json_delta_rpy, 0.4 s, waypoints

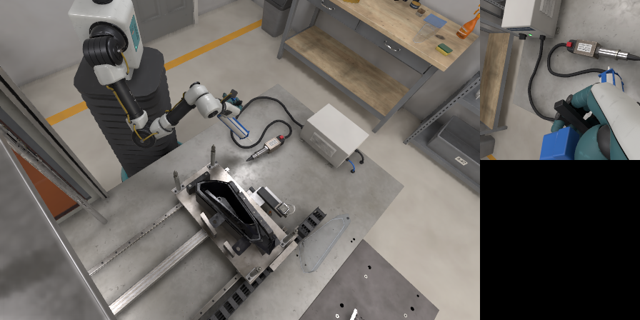R 480 -139 336, 15 96 -25, 67 -28 -69, 27, tips -12 11 120, 22 54 117, 5 52 107, -13 61 120, -25 79 111. Base. Camera 394 -947 1182, 11 50 -86, 99 -2 11

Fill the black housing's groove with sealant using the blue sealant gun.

{"arm": {"position": {"x": 0.9, "y": 0.8, "z": 0.3}, "rotation": {"roll": -0.4, "pitch": 0.1, "yaw": 0.0}, "grip": 0.13, "thumb": {"thumb_x": 0.9, "thumb_y": 15.0, "thumb_z": 0.1}, "index": {"index_x": -0.9, "index_y": -6.9, "index_z": -3.5}, "middle": {"middle_x": 0.0, "middle_y": -6.6, "middle_z": -5.6}, "ring": {"ring_x": -0.3, "ring_y": -2.5, "ring_z": -0.8}, "little": {"little_x": 4.2, "little_y": -5.2, "little_z": 0.0}}, "base": {"forward": 0.0, "left": 0.1, "turn_left": 0.0}}
